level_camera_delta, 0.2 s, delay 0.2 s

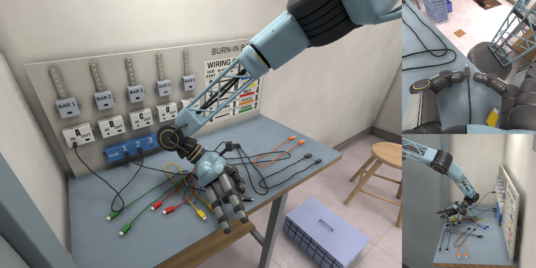R 111 482 436, 73 62 -28, -25 -14 -96, 16, tips 0 -21 158, 30 125 157, 0 19 160, -30 125 157. Camera 505, -2 51 86, 100 3 0

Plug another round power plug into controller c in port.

R504514499500499500499t500501500i500500500m500500500r500500500
